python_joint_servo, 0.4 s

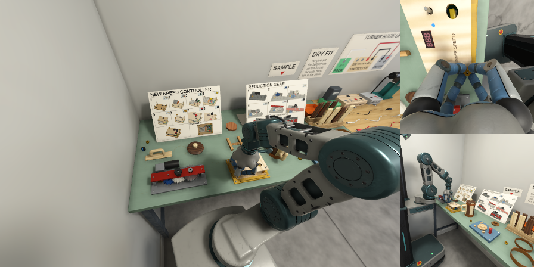R joints 86 -84 -14 144 0 49 -125, 284 -176 80, 0 0 -100, -53 85 0, 14, tips 0 -16 157, 17 0 157, 0 17 157, -17 0 157. Torso joints 576. Base. Camera 15 133 699, 65 -26 -71, -37 -93 0
arm.servo_j([1.507, -1.458, -0.242, 2.521, 0.001, 0.858, -2.183])
arm.gripper.move(0.014)
arm.move_thumb(0.000, -0.016, 0.157)
arm.move_index(0.017, 0.000, 0.157)
arm.move_middle(0.000, 0.017, 0.157)
arm.move_ring(-0.017, 0.000, 0.157)
torso.move(0.576)
base.move(0.000, 0.000, 0.000)

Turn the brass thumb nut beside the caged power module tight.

arm.servo_j([1.453, -1.403, -0.277, 2.554, 0.006, 0.862, -1.334])
arm.gripper.move(0.000)
arm.move_thumb(0.000, -0.009, 0.153)
arm.move_index(0.006, 0.000, 0.151)
arm.move_middle(0.000, 0.005, 0.151)
arm.move_ring(-0.004, 0.000, 0.151)
